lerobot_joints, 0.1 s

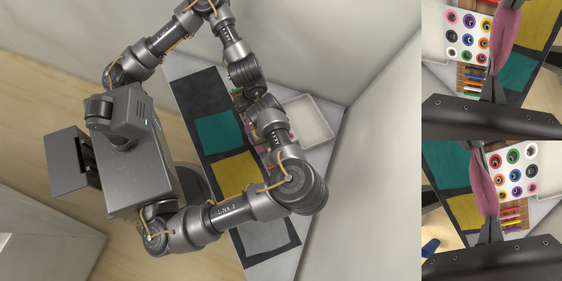R joints 122 9 -111 109 -65 25 100, 461 -65 1012, 0 -1 -100, 100 1 0, 2. L joints 118 10 -106 109 -71 22 100, 460 69 1011, 0 0 -100, -100 -1 0, 3. Torso joints 693. Base. Camera 213 -344 1969, 7 35 -93, 94 -34 -6
{"right_j1.pos": 121.9, "right_j2.pos": 8.6, "right_j3.pos": -111.1, "right_j4.pos": 109.2, "right_j5.pos": -65.0, "right_j6.pos": 24.7, "right_j7.pos": 99.5, "right_grip.pos": 2, "left_j1.pos": 118.1, "left_j2.pos": 10.1, "left_j3.pos": -105.7, "left_j4.pos": 109.4, "left_j5.pos": -71.1, "left_j6.pos": 22.4, "left_j7.pos": 99.7, "left_grip.pos": 2, "t1.pos": 693.2, "forward.pos": 0.0, "left.pos": 0.0, "turn_left.pos": 0.0}

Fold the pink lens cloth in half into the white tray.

{"right_j1.pos": 121.9, "right_j2.pos": 9.0, "right_j3.pos": -111.2, "right_j4.pos": 109.5, "right_j5.pos": -65.0, "right_j6.pos": 24.5, "right_j7.pos": 99.4, "right_grip.pos": 3, "left_j1.pos": 118.2, "left_j2.pos": 9.8, "left_j3.pos": -105.6, "left_j4.pos": 109.1, "left_j5.pos": -71.2, "left_j6.pos": 22.6, "left_j7.pos": 99.7, "left_grip.pos": 3, "t1.pos": 693.2, "forward.pos": 0.0, "left.pos": 0.0, "turn_left.pos": 2.1}
